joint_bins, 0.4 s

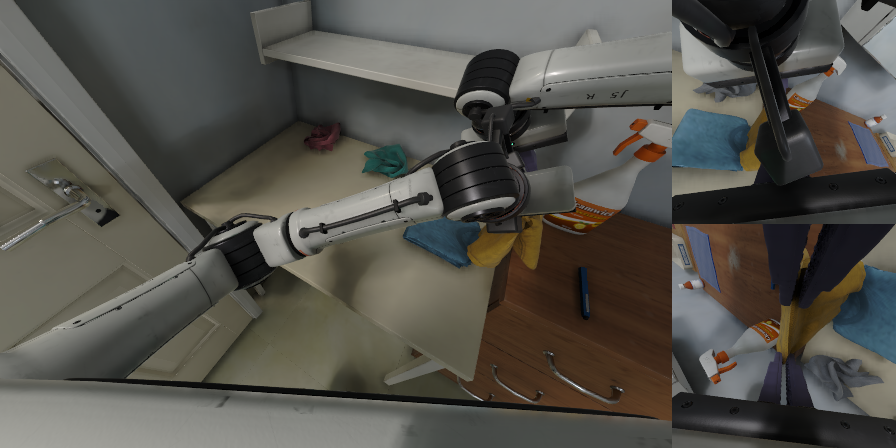R joints 117 33 -122 98 -105 104 74, 524 -359 1021, 19 -72 -67, 38 68 -63, 8. L joints 59 -14 -65 94 30 -70 77, 423 -305 1022, 41 -73 -55, -37 -69 63, 8. Torso joints 347. Base. Head 3 52. Camera 145 4 1309, 62 3 -78, 5 -100 0

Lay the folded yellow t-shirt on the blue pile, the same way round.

120 123 126 125 124 125 133 16 120 134 125 130 124 136 127 16 128 128 128 128 128 128
